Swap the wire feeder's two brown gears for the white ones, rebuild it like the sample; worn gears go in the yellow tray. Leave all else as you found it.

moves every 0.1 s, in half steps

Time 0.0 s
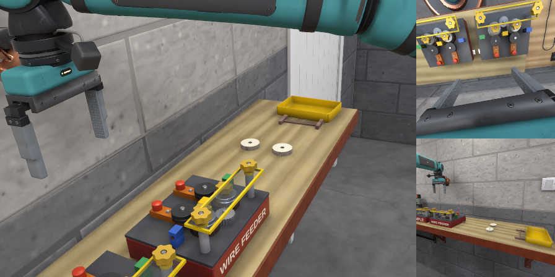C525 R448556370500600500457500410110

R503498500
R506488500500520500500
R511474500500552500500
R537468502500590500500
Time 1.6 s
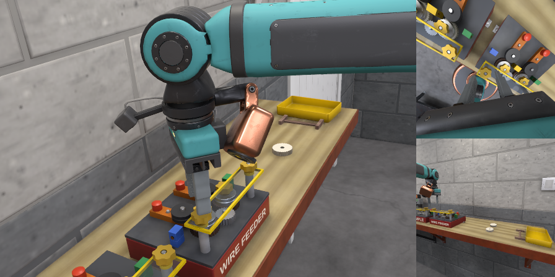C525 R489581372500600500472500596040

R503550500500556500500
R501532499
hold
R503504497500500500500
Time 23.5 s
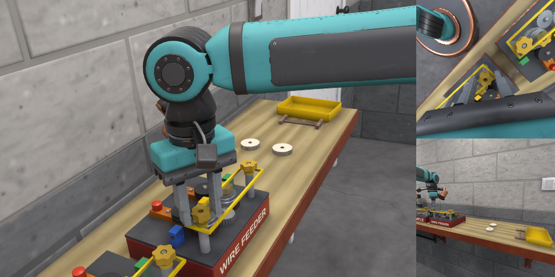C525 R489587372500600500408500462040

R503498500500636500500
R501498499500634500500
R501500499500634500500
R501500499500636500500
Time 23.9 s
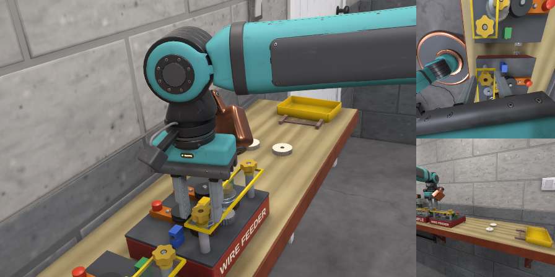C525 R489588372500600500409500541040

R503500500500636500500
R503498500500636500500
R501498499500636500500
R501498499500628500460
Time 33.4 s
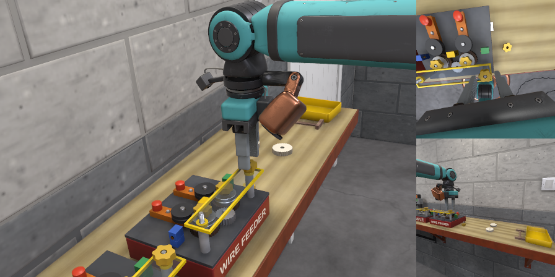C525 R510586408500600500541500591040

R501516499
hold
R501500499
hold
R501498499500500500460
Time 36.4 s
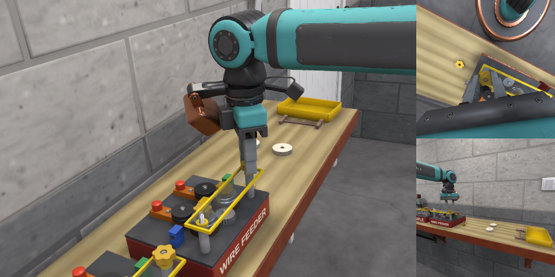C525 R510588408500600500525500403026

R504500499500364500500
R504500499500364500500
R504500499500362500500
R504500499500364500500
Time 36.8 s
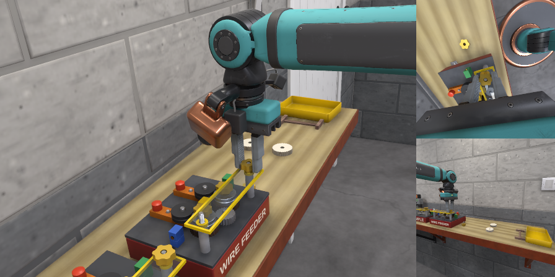C525 R510588408500600500582500443026

R504500499500364500500
R504500499500364500500
R503500500500362500500
R503500500500374500500
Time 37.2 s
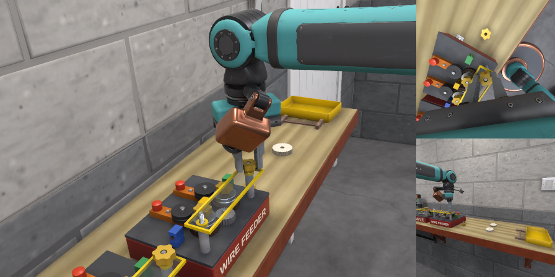C525 R510588408500600500595500530026

R503500500500412500500
hold
hold
hold
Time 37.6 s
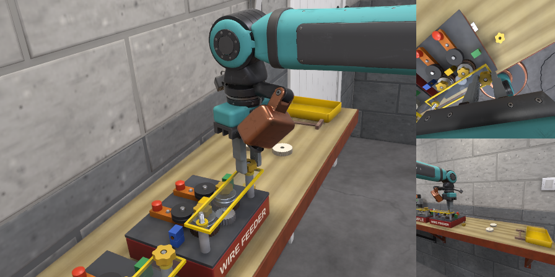C525 R510588408500600500577500564026

R503500500500500500514
hold
hold
R501498499500528500500
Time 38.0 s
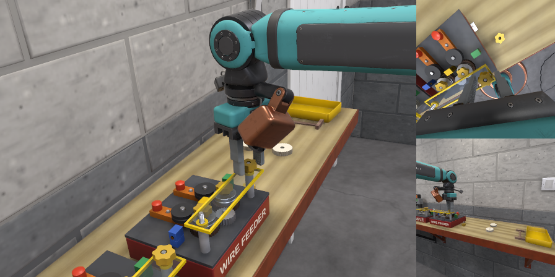C525 R510589408500600500577500564040

R501498499500572500500
R501498499500612500500
R501498499501632501500
R501498499501636501500
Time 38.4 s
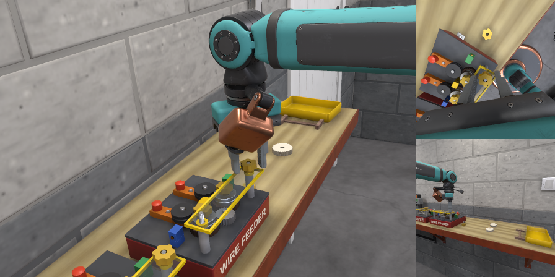C525 R510589408500600500599500516040

R501498499500636500500
R501498499500636500500
R501498499500636500500
R501498499501636501500
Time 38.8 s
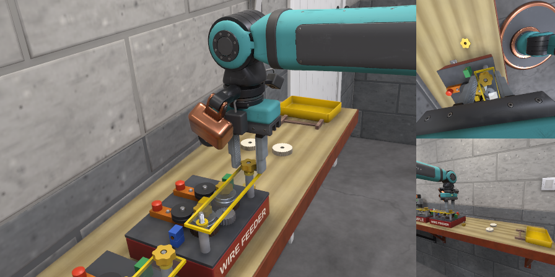C525 R510589408500600500579500439040

R501498499501636501500
R501498499501634501500
R503498500500634500500
R503498500499636501500
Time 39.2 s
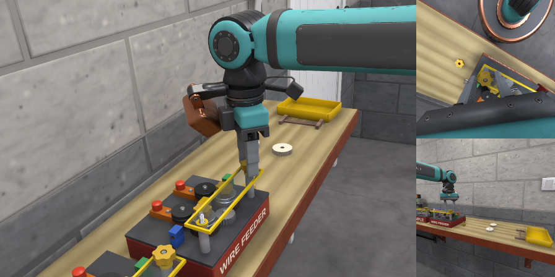C525 R510588408500600500510500401040

R503498500500636500500
R501498499501636501500
R501498499501636501500
R501498499501636501500
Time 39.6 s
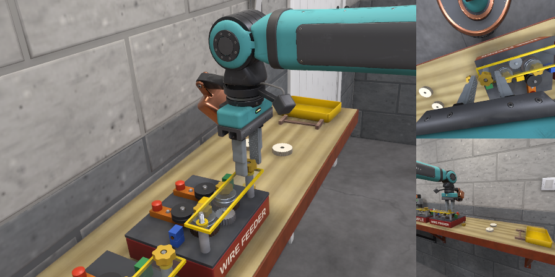C525 R510588408500600500442500418040

R501498499500636500500
R501498499500634500500
R501498499500634500500
R501498499500636500500
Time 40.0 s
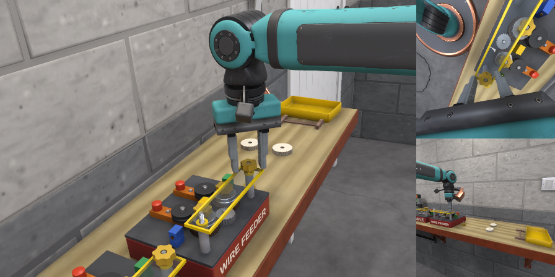C525 R510588408500600500400500496040

R501498499500636500500
R501498499500636500500
R501498499500636500500
R503498500500636500500
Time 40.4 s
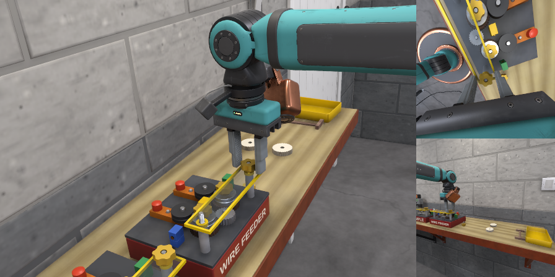C525 R510588408500600500429500570040

R503498500500636500500
R503498500500634500500
R501498499499634501500
R501498499499628501460
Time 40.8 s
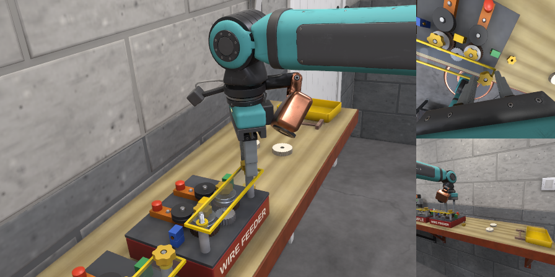C525 R510588408500600500502500600040

R501498499499592501500
hold
hold
hold
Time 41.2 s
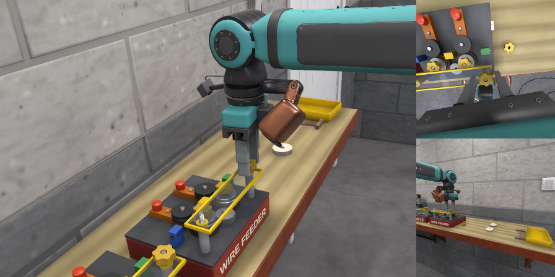C525 R510588408500600500541500591040

hold
hold
hold
R501498499501492499500
R501498499501456499500
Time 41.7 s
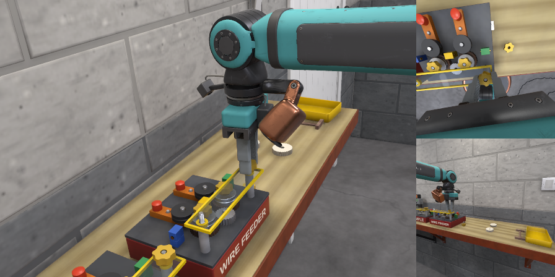C525 R510588408500600500540500592026

R501498499501412499500
R501496499501378499500
R501496499501366499500
R501496499500364500500
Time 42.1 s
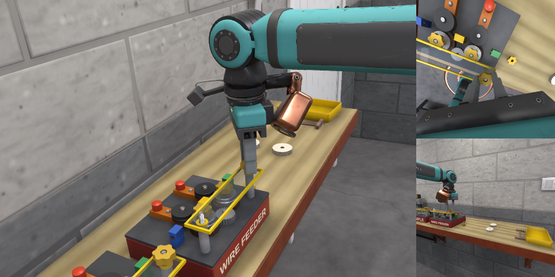C525 R510588408500600500481500598026

R501496499501364501500
R501496499501364501500
R501498499501364501500
R503498497501364501500
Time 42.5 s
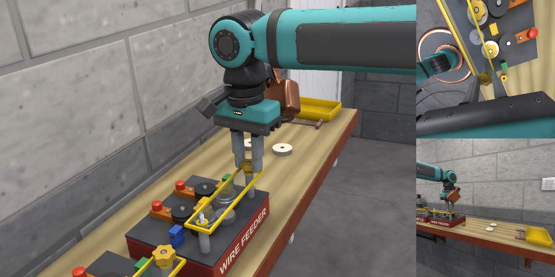C525 R510588408500600500415500553026

R503498497501364501500
R503498497501364501500
R503498497501364501500
R503498497501364501500
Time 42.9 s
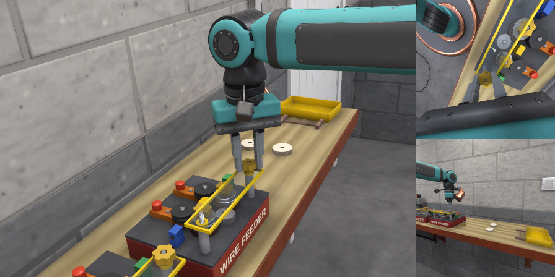C525 R510588408500600500403500475026

R503498497500364500500
R503498497500364500500
R503498497500364500500
R503498497500364500500
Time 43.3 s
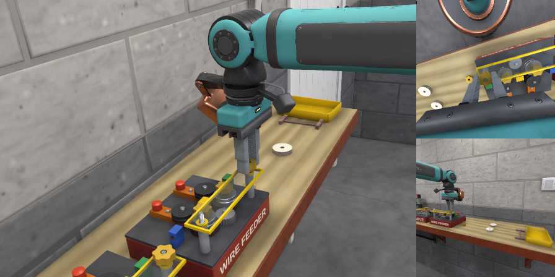C525 R510588408500600500452500412026

R503498497500366500500
R503498497500366500500
R503498497500364500500
R504498499500364500500
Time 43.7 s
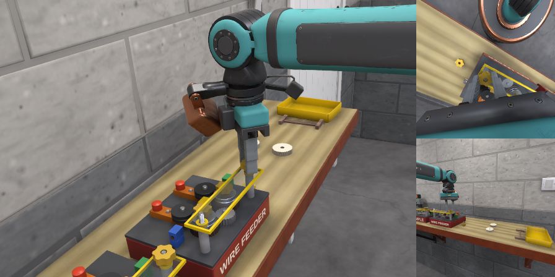C525 R510588408500600500531500405026

R504498499500364500500
R504498499500364500500
R504498499500364500500
R504498499500364500500
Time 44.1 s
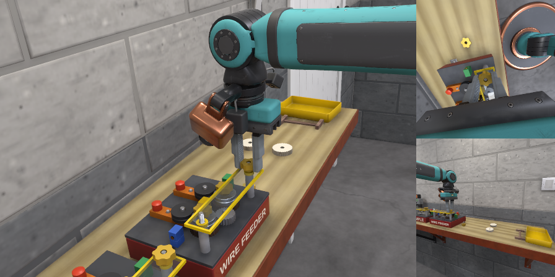C525 R510588408500600500591500458026

R503498500500366500500
R503498500501366499500
R501496499501364499500
R501498499501384499500
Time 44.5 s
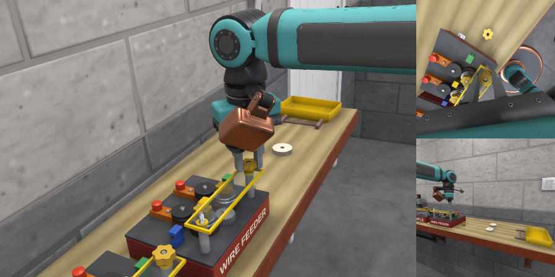C525 R510588408500600500593500537026

R501498499500426500500
hold
hold
hold
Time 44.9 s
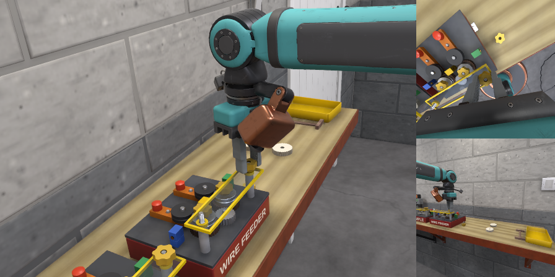C525 R510588408500600500577500564026

hold
R501498499500500500514
hold
hold
hold
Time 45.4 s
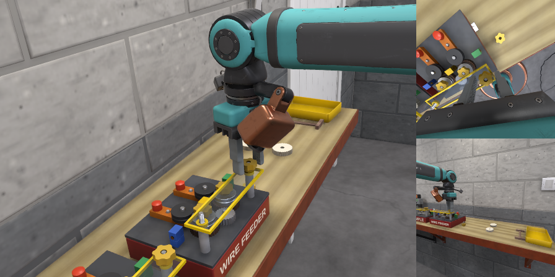C525 R510588408500600500577500564040

R503498500500522500500
R503498500500564500500
R503498500500604500500
R501498499500626500500
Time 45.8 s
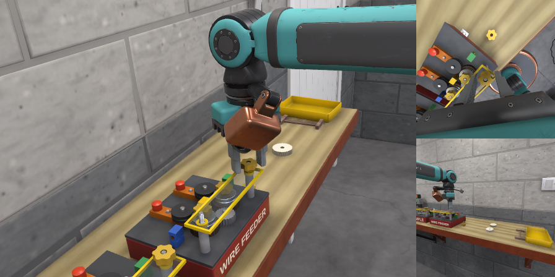C525 R510588408500600500595500530040

R501498499500634500500
R501498499500636500500
R501498499501636501500
R501498499501634501500
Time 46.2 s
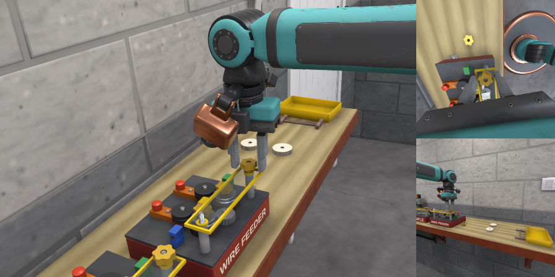C525 R510588408500600500587500451040

R503498497501634501500
R503498500500634500500
R503498500500634500500
R501498499500634500500
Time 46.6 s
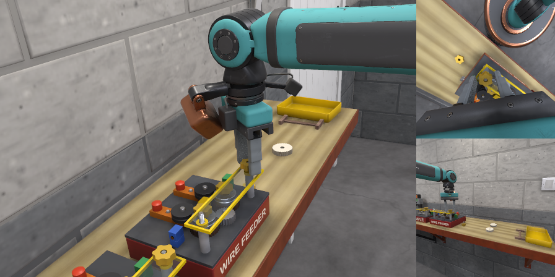C525 R510588408500600500525500403040

R501498499501636501500
R501498499501636501500
R501498499501636501500
R501498499500634500500
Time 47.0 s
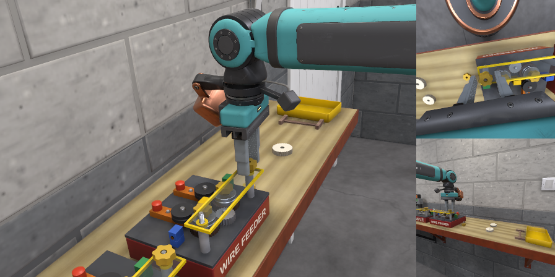C525 R510588408500600500447500415040

R501498499500634500500
R503498500500634500500
R503498500501634501500
R501498499501636501500
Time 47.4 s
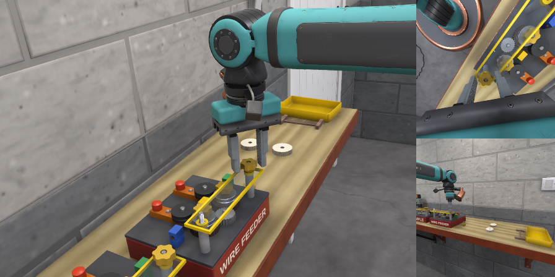C525 R510588408500600500402500480040

R501498499500636500500
R501498499500636500500
R501498499500634500500
R501498499500634500500
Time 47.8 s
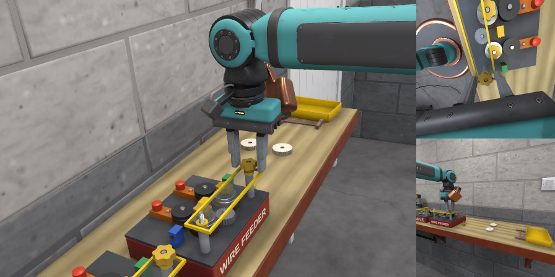C525 R510588408500600500418500557040

R501498499500634500500
R503498500499634501500
R501498499499634501500
R501498499499634501500
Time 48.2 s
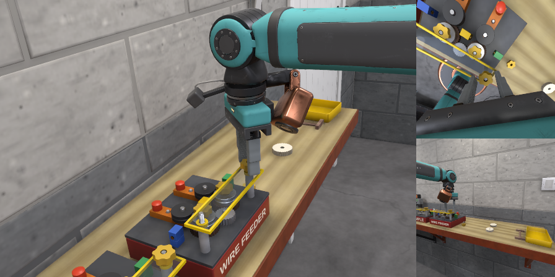C525 R510588408500600500484500599040

R501498499500632500460
R503498500500600500500
hold
R501498499500518500500
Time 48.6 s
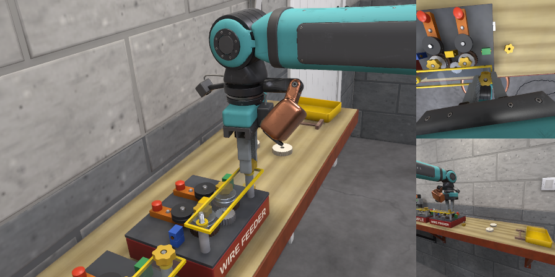C525 R510588408500600500537500593026

R501498499500500500500
R501498499500464500500
R501498499500420500500
R501498499500382500500
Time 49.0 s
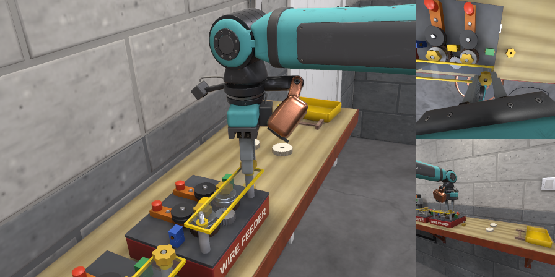C525 R510588408500600500511500599026

R501496499500368500500
R501496499500366500500
R503496497501366499500
R503496497501366499500
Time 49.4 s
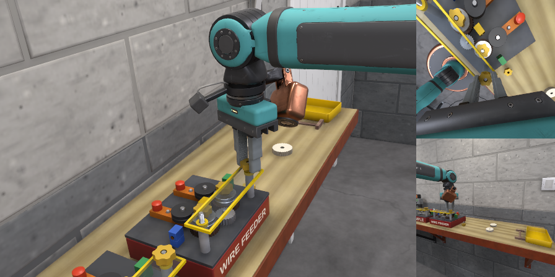C525 R510588408500600500436500577026

R503496497500364500500
R503496497501364499500
R503496497501364499500
R503496497501366499500
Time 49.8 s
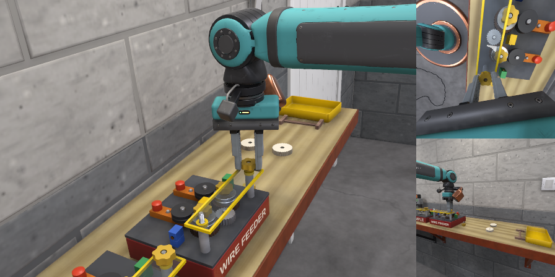C525 R510588408500600500400500506026

R503494497501366499500
R503494497500366500500
R503494497500364500500
R503494497500364500500
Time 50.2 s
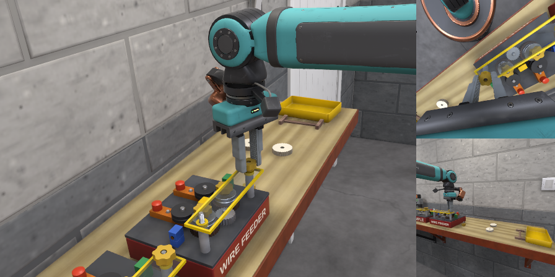C525 R510588408500600500426500432026

R503494497500364500500
R503494497501366501500
R503494497501366501500
R503494497500366500500
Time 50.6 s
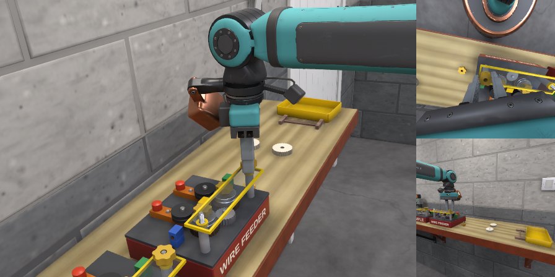C525 R510588408500600500498500400026

R503492497500366500500
R503492497500364500500
R503492497500364500500
R503492497500364500500
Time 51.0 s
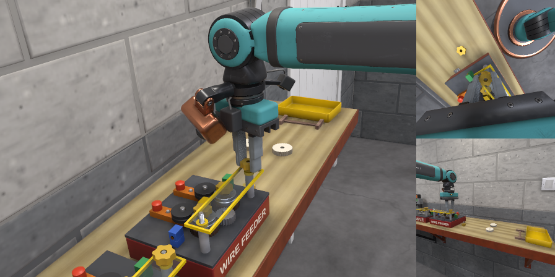C525 R510588408500600500572500430026

R503492497500366500500
R503492497500366500500
R503492497500366500500
R501492499500366500500
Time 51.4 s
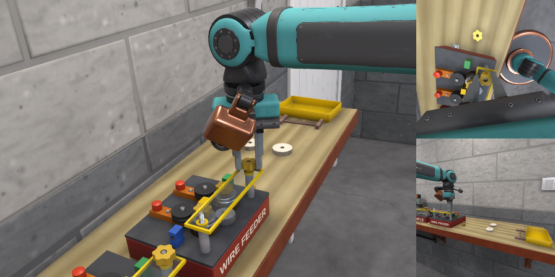C525 R510588408500600500600500503026

R501492499500364500500
R501490499500378500500
R501490499500418500500
hold
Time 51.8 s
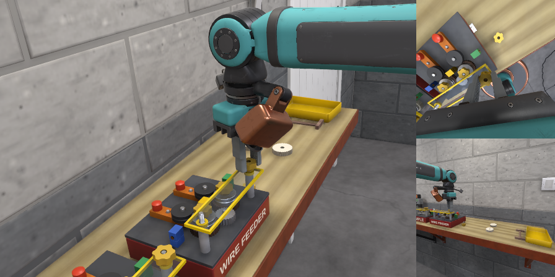C525 R510588408500600500578500563026

hold
hold
R503492497500500500514
hold
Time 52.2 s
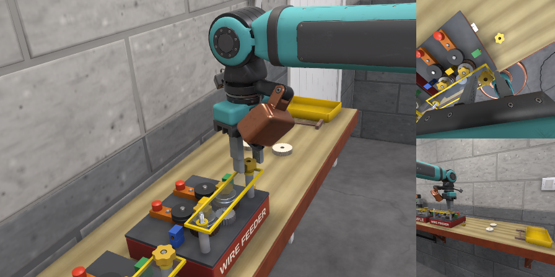C525 R510587408500600500577500564040

R501494499
hold
hold
R503500500500532500500
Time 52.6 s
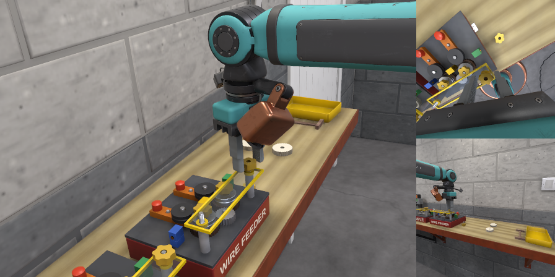C525 R510587408500600500577500564040

R503500500500576500500
R503500500500616500500
R501498499501632501500
R501498499501636501500
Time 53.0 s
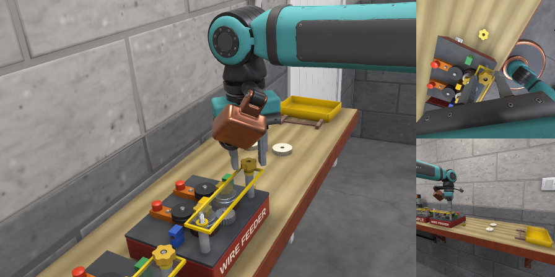C525 R510587408500600500600500504040

R501498499501636501500
R501500499499636501500
R501500499499636501500
R501500499499636501500
